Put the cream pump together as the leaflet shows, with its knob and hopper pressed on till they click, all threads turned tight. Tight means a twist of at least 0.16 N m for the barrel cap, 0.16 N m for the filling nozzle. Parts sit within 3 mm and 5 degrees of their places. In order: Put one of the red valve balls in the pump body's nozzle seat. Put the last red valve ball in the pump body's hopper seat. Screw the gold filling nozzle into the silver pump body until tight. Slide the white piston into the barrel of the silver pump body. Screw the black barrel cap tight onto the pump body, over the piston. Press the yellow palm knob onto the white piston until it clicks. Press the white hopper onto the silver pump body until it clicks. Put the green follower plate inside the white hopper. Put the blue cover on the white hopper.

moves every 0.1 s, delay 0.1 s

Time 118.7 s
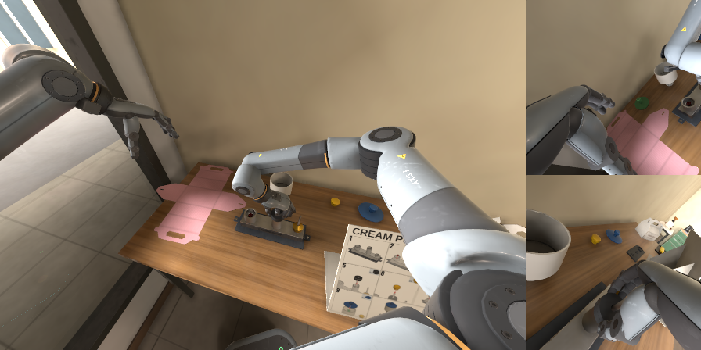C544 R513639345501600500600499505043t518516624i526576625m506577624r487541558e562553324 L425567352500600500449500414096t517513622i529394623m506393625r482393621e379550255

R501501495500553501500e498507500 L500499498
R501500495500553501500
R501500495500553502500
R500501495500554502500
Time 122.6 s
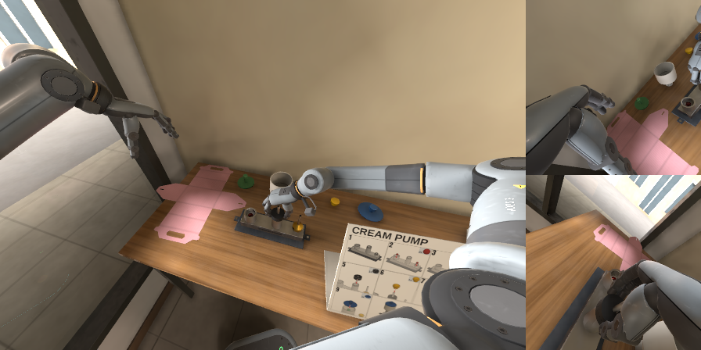C544 R512639344500600500403500526044t515516623i526574625m506578625r486543556e605554301 L425567352500600500449500414096t517513622i529394623m506393625r482393621e379550256

Rt501498500i500502500m500501500
Rt500498500i500502500m500502500
Rt501495500i500505500m500504500r500499502
Rt501497500i500505500m500504500r500499505
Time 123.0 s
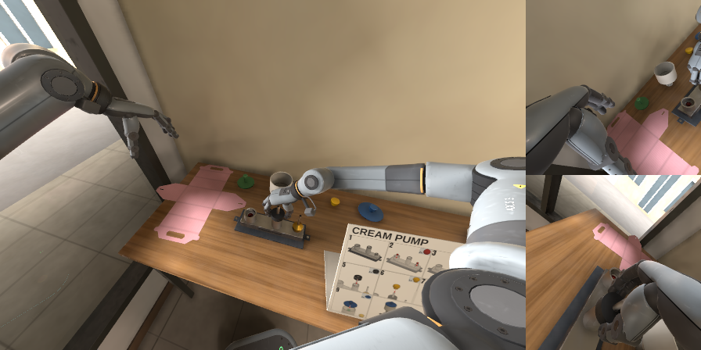C544 R512639344500600500404500527048t515514623i526577625m506581625r486543556e605554301 L425567352500600500449500414096t517513622i529394623m506393625r482393621e379550255

R500499500500498500500t501499500m500502500r500499505
R499499500500486500500t501501500i500501500m500499500r500499505
R500500499500472500500m500497500r500499505
R501500499499462500500i500499500r500499504
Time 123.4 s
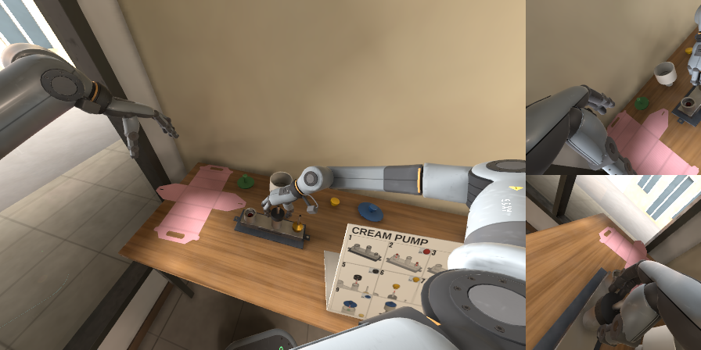C544 R512639344500600500401500513054t516512623i527582625m506583625r487541562e605555301 L425566352500600500449500414096t517513622i529394623m506393625r482393621e378550255

R500500500499456500500r500499503
R500500500500454500500
R500499500500454500500r500500501
R500499500500453499500
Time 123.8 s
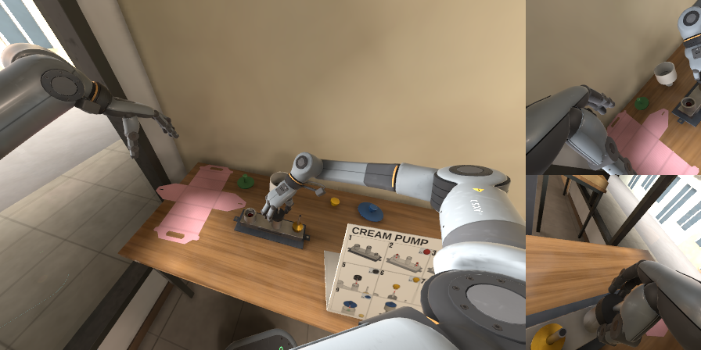C544 R513639343500600500414500449052t516512623i527581625m506581625r487540566e597563307 L425567352500600500449500414096t517513622i529394623m506393625r482393621e378550255

R500500500500454499500
R500500500500459499500
R500500500500467499500
R500499501500481499500t500502500
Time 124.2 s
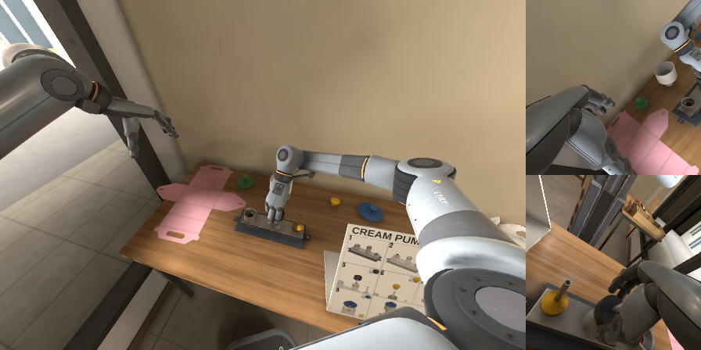C544 R513639344499600499462499407054t517511623i527581625m506581625r487540566e583566316 L425567352500600500449500414096t517513622i529394623m506393625r482393621e378550255

R500500500501493499500
Rt500503500
hold
Rt499501500i500497500m500497500
